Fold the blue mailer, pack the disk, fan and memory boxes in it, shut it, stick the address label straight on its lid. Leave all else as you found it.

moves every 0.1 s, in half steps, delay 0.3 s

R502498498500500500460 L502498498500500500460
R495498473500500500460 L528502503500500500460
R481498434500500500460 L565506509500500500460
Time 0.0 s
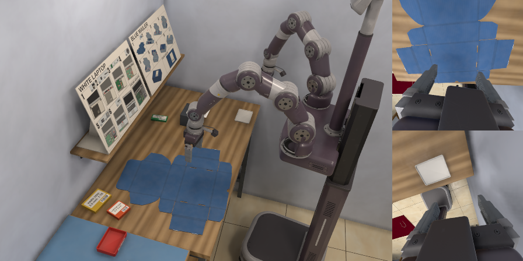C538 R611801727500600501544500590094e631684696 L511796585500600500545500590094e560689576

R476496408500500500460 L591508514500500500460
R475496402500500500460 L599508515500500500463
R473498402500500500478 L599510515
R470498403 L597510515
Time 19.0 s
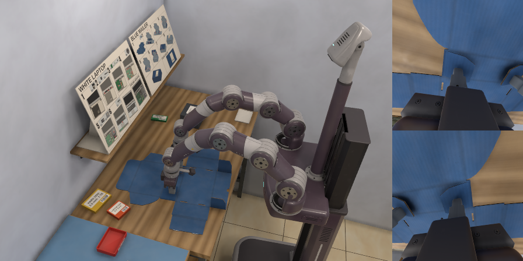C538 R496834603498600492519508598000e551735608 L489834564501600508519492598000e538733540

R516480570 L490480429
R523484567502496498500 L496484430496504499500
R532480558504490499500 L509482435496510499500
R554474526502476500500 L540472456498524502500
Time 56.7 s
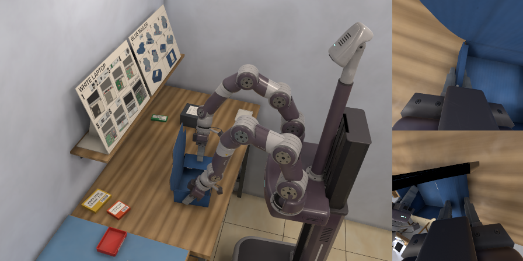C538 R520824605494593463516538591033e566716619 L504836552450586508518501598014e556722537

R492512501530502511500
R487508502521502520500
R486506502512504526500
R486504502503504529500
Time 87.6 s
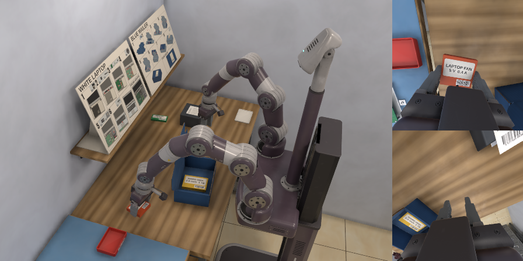C538 R528808649498600502562500578035e567701618 L459821527484598510552500585073e517714512

L619476480499484496500
L614480490499486496500
Re500502500 L598484507500486498500e561466501
L582488533500486498500
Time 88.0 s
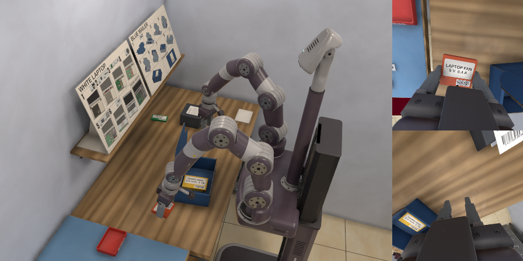C538 R528808649498600502562500578035e567701618 L485816523483598508542500591073e535703510

L558492563500488498500
L541494588500488498500
Re500502500 L530498607500488498500e500504547
L522500618502490498500
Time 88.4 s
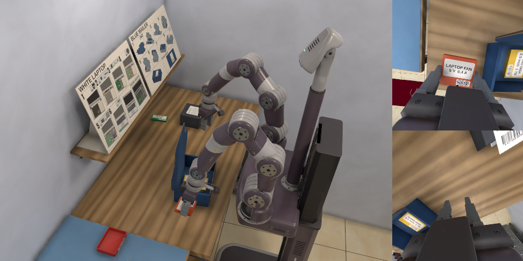C538 R528808649498600502562500578035e567701618 L506812524483598505532501595073e550696510

L520502617504492499500
L517504611504492499500
L511504610
L509502601502498500500
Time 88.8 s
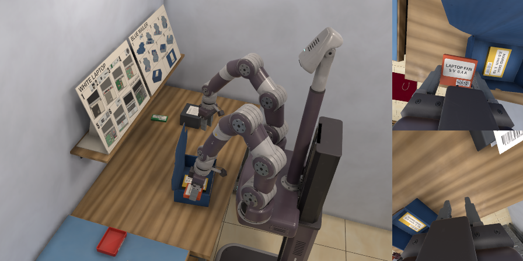C538 R528808649498600502562500578035e567701618 L513812546483598503523502597073e552697519

L507502589
L505502566
L501502541
L501500518
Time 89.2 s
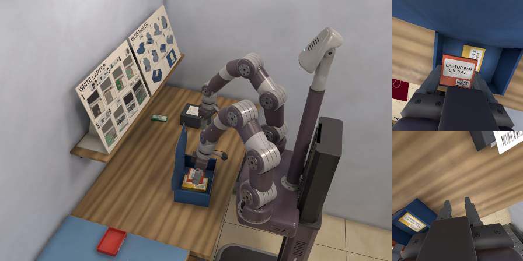C538 R528808650498600502562500578035e567701618 L516813570483598502519501598073e550701532

hold
hold
hold
Re505510495 L500524500e495522507
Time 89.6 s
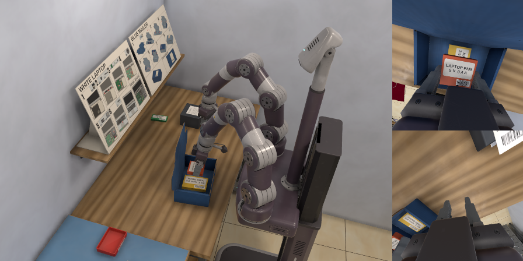C538 R528809650498600502562500579035e567701618 L517813580483598503519500598073e549704538

L500550500
L500560498
L500556498
L500552498
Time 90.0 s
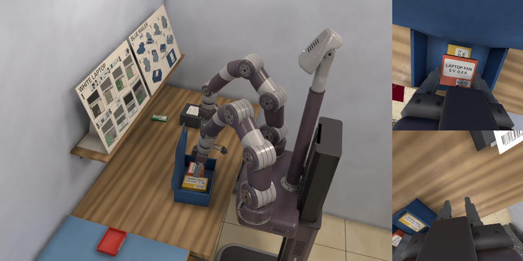C538 R528809650498600502562500578035e567702618 L517818580483598503519500598073e549706539

L500542498
L503532496
L503522496
L500508498
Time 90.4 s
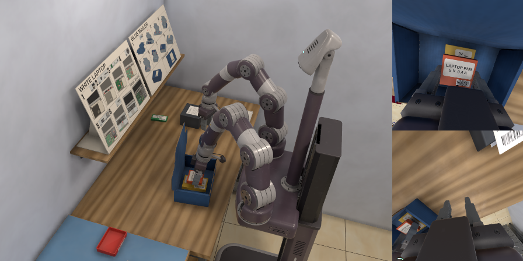C538 R528809650498600502562500578035e568702617 L516830580483598503519500598073e545714545

L502502498
hold
hold
L500500498500500500521
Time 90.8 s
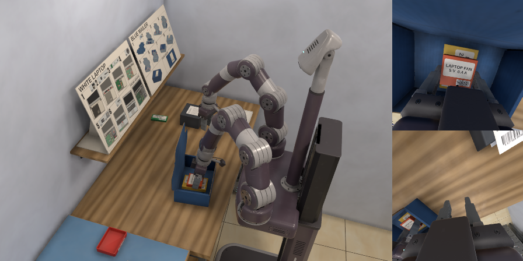C538 R528808650498600502562500579035e568702617 L516834580483598503519500598073e544717547

hold
hold
hold
L503494496
L502476498
